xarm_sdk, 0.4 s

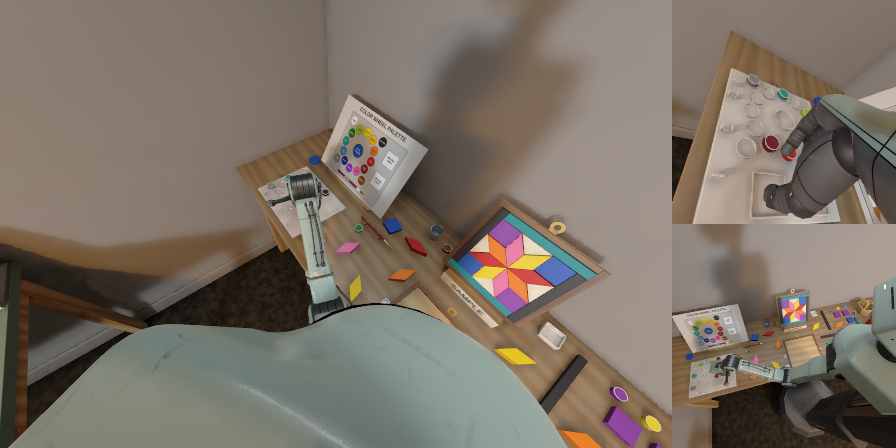R 506 429 76, 1 1 -100, 75 66 2, 26, tips 19 25 148, 19 88 150, 8 52 89, -13 48 80. Base. Camera 92 37 765, 49 29 -82, 51 -86 0
arm.set_servo_cartesian([505.6, 429.2, 76.3, 179.0, -0.1, 131.1])
arm.set_gripper_position(194)
arm.move_thumb(19.3, 24.6, 148.4)
arm.move_index(19.4, 88.1, 150.1)
arm.move_middle(8.2, 51.9, 89.5)
arm.move_ring(-13.5, 48.3, 79.5)
base.move(0.0, 0.0, 0.0)

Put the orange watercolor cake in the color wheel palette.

arm.set_servo_cartesian([427.1, 332.0, 72.7, 180.1, 0.0, 134.2])
arm.set_gripper_position(195)
arm.move_thumb(19.5, 23.9, 148.2)
arm.move_index(19.5, 88.3, 150.0)
arm.move_middle(8.2, 52.0, 89.7)
arm.move_ring(-13.5, 48.7, 79.5)
